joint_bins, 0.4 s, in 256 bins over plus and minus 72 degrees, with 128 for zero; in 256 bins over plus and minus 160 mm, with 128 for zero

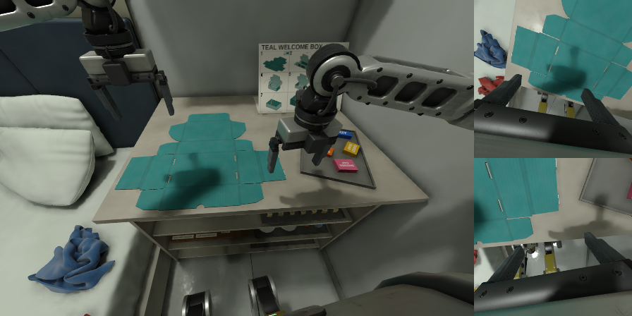R joints 90 58 -81 126 -85 97 -111, 347 -206 127, 0 0 -100, 0 -100 0, 110. L joints 109 28 -94 79 -74 98 -128, 498 133 221, 0 0 -100, 0 -100 0, 110. Torso joints 341. Base. Head -11 46. Camera 119 -16 415, 68 -14 -72, -20 -98 0

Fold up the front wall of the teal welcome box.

127 123 128 122 129 127 137 255 126 132 128 130 129 125 137 243 128 128 128 128 128 128
